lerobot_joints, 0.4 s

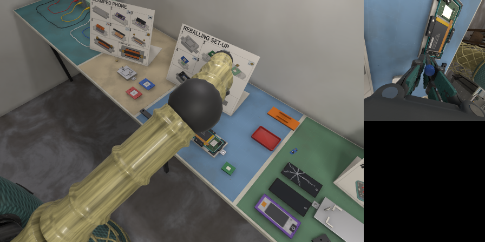R joints 120 27 23 69 -26 -85 -65, 815 -347 82, -45 14 -88, -84 27 48, 8. Torso joints 547. Base. Camera 218 -550 856, 52 26 -81, 44 -90 -1
{"j1.pos": 120.3, "j2.pos": 26.7, "j3.pos": 23.3, "j4.pos": 69.4, "j5.pos": -26.0, "j6.pos": -85.4, "j7.pos": -64.6, "grip.pos": 7, "t1.pos": 546.9, "forward.pos": 0.0, "left.pos": 0.0, "turn_left.pos": 0.0}

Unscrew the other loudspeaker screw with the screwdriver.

{"j1.pos": 120.1, "j2.pos": 26.6, "j3.pos": 23.3, "j4.pos": 68.9, "j5.pos": -26.0, "j6.pos": -85.7, "j7.pos": -64.8, "grip.pos": 5, "t1.pos": 546.9, "forward.pos": 0.0, "left.pos": 0.0, "turn_left.pos": 0.0}
